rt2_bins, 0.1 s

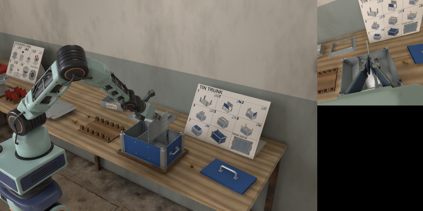R 554 -241 222, 75 0 -67, 0 -100 0, 1. Base. Camera -521 -1035 972, 72 53 -45, 58 -81 -3

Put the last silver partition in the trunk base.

0 128 128 120 128 128 128 255 128 128 128
